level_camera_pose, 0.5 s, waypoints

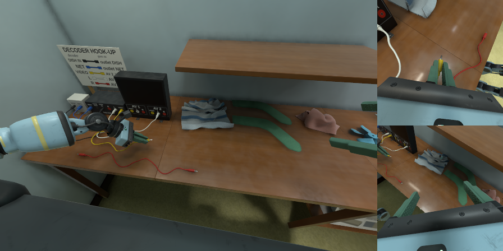R 352 197 189, -29 60 74, 75 -34 57, 110. L -208 495 369, 65 74 16, 25 0 -97, 11. Base. Head 9 47. Camera 563, 0 73 68, 100 0 0
R588549297471560574575466557110 L448624342565574516525500403011 B500500500 E500500

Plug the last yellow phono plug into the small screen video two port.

L446621361545574551575500434000
